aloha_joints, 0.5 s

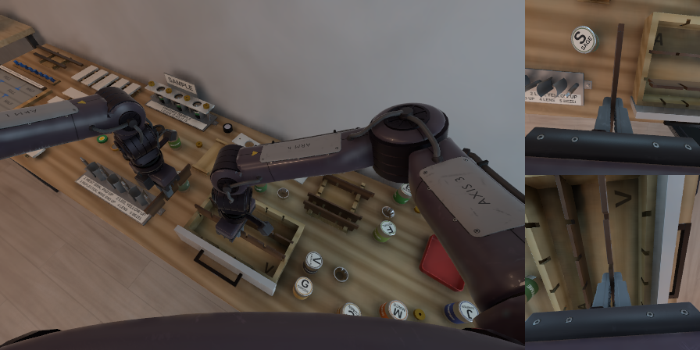R joints 79 0 -111 83 -65 -9 113, 398 69 89, 2 4 -100, -87 50 0, 5. L joints 89 49 -110 92 -70 -1 103, 489 269 151, -1 0 -100, -50 -87 0, 5. Torso joints 867. Base. Head 0 55. Camera 129 2 747, 57 0 -82, 0 -100 0
[1.559, 0.850, -1.924, 1.612, -1.217, -0.021, 1.805, 0.05, 1.381, -0.002, -1.942, 1.442, -1.139, -0.162, 1.970, 0.05, 0.867, 0.000, 0.000, 0.000, -0.003, 0.958]

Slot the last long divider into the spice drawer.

[1.559, 0.850, -1.924, 1.612, -1.217, -0.021, 1.805, 0.00, 1.360, -0.008, -1.956, 1.419, -1.121, -0.170, 1.955, 0.00, 0.867, 0.000, 0.000, 0.000, -0.004, 0.956]
